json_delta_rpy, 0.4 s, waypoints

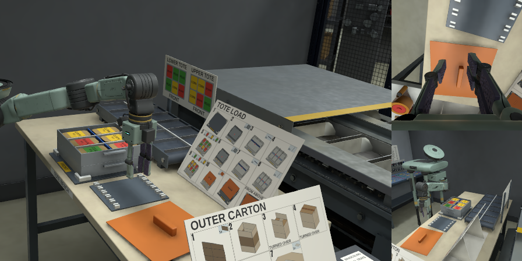R 489 -592 974, 0 0 -100, 97 26 0, 40. Base. Camera -78 -1677 1549, 54 77 -34, 84 -54 9

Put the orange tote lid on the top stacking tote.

{"arm": {"position": {"x": 0.1, "y": -0.1, "z": -0.1}}, "base": {"forward": 21.3, "left": -41.7, "turn_left": 0.0}}
